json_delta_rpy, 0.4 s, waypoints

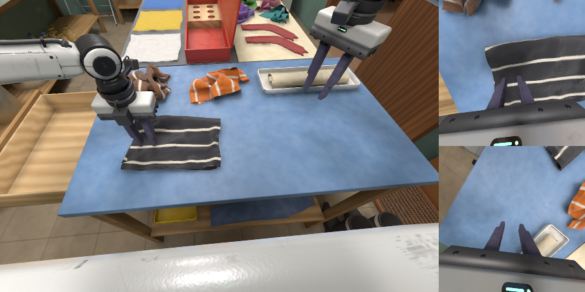R 514 -298 937, 0 0 -100, 86 51 0, 40. L 472 181 814, 0 0 -100, -6 -100 0, 29. Base. Head -5 56. Camera 140 -6 1252, 56 -5 -83, -9 -100 0

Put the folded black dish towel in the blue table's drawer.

{"right": {"position": {"x": 0.2, "y": 0.2, "z": -0.1}}, "left": {"position": {"x": -0.5, "y": 114.3, "z": -2.0}, "rotation": {"roll": 0.1, "pitch": 0.1, "yaw": 0.1}}}
